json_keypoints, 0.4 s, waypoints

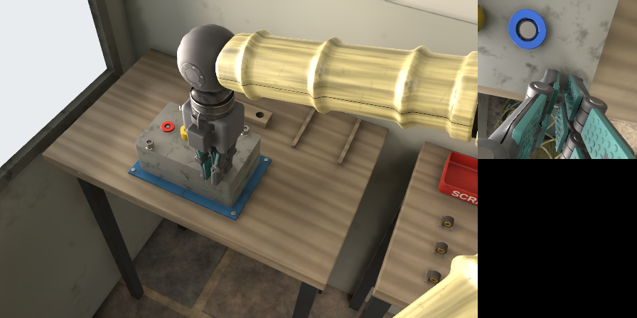R 575 -166 105, 0 0 -100, -34 -94 0, 9. Camera 116 -295 707, 62 12 -77, 20 -98 0
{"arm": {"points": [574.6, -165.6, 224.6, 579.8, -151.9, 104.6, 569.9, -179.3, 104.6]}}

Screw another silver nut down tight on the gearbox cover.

{"arm": {"points": [575.0, -165.0, 225.5, 582.4, -158.1, 105.5, 567.9, -172.3, 105.5]}}
